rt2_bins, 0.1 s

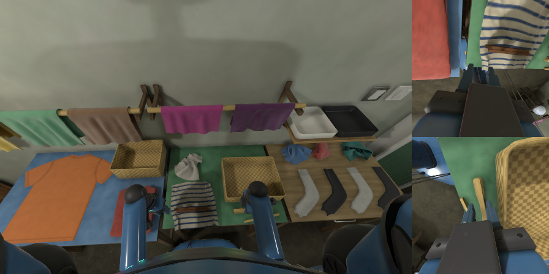R 309 -219 841, -4 1 -100, 100 0 -4, 27. L 304 187 882, -5 -26 -97, 1 -97 26, 33. Base. Head -3 52. Camera 105 -4 1684, 62 -3 -78, -5 -100 0

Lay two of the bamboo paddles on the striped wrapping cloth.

0 128 120 125 128 128 128 181 128 128 128 128 128 128 167 128 128 128 128 128
